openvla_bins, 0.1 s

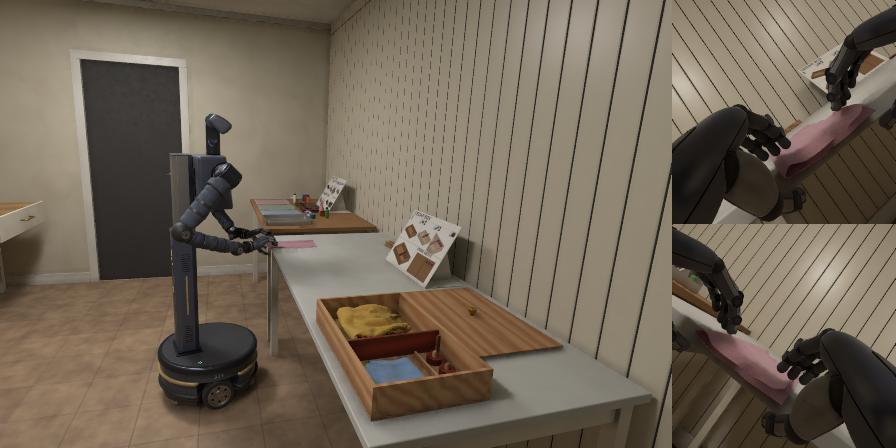R -363 137 2200, 54 52 67, 48 -84 27, 46, tips 15 16 125, 21 77 126, 4 77 125, -12 78 122, -28 79 109. L -396 111 2312, 74 67 -3, -64 72 28, 45, tips 15 -17 124, 21 -77 125, 4 -77 125, -13 -77 122, -28 -79 109. Base. Camera 605, 4 -98 -21

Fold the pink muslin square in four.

132 128 129 128 128 128 122 128 128 128 128 128 128 128 128 128 128 128 128 128 128 128 132 128 128 128 128 128 119 128 128 128 128 128 128 128 128 128 128 128 128 128 128 128 128 128 128
